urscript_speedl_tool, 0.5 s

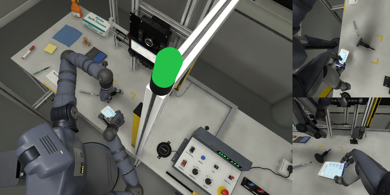R -116 1162 368, -41 82 40, 75 5 66, 32, tips 15 13 125, 15 76 125, 6 45 63, -10 43 56, -22 42 51. L -99 1016 437, 58 81 0, 80 -57 19, 82, tips 15 1 124, 24 -95 126, 6 -95 125, -10 -41 66, -21 -40 59. Camera 1317, 8 92 39, 100 -8 0

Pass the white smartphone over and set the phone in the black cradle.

speedl(in_tool([0.000, 0.001, 0.000, 0.00, 0.00, 0.00]), a=5) # right
rq_move(210) # right
set_thumb([0.000, 0.000, 0.000]) # right
set_index([0.000, 0.000, 0.000]) # right
set_middle([0.000, 0.000, 0.000]) # right
set_ring([0.000, 0.000, 0.000]) # right
set_little([0.000, 0.000, 0.000]) # right
speedl(in_tool([0.011, -0.128, 0.062, 0.36, -0.23, -0.54]), a=5) # left
rq_move(38) # left
set_thumb([0.000, 0.000, 0.000]) # left
set_index([0.000, 0.000, 0.000]) # left
set_middle([0.000, 0.000, 0.000]) # left
set_ring([0.000, 0.000, 0.000]) # left
set_little([0.000, 0.000, 0.000]) # left
